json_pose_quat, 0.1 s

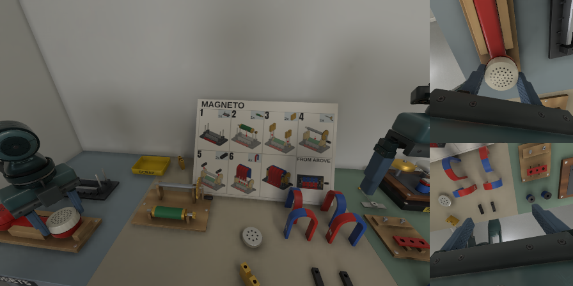R 366 -276 1031, 0 0 -100, 0 -100 0, 110. L 348 400 879, 1 1 -100, 90 -43 0, 58. Base. Camera 119 11 1233, 87 10 -49, 12 -99 0
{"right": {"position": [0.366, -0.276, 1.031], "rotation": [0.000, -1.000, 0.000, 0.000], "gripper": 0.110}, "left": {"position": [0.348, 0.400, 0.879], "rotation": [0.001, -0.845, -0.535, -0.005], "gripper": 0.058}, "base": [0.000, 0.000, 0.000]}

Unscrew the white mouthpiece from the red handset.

{"left": {"position": [0.348, 0.400, 0.877], "rotation": [-0.002, -0.687, -0.727, -0.003], "gripper": 0.048}}
